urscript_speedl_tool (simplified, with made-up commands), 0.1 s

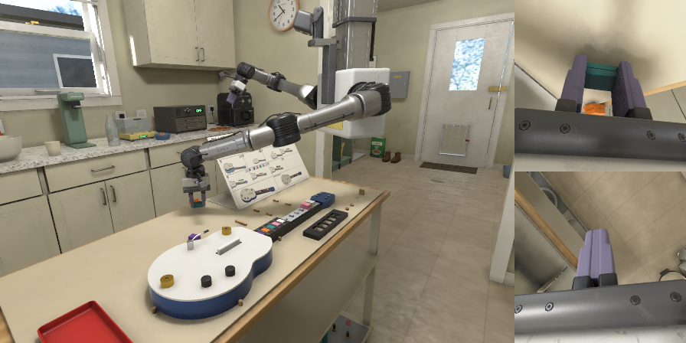R -143 38 1533, -50 85 -15, -34 -4 94, 0. L -231 385 972, -1 100 0, -97 -1 -25, 29. Base. Camera 436, -1 27 96, 100 3 0

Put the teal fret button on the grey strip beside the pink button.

right: speedl(in_tool([0.000, 0.000, 0.000, 0.00, 0.00, 0.00]), a=5)
right: rq_move(255)
left: speedl(in_tool([0.098, -0.095, -0.137, 0.05, 0.00, -1.15]), a=5)
left: rq_move(254)
set_base([0.000, 0.000, 0.00])
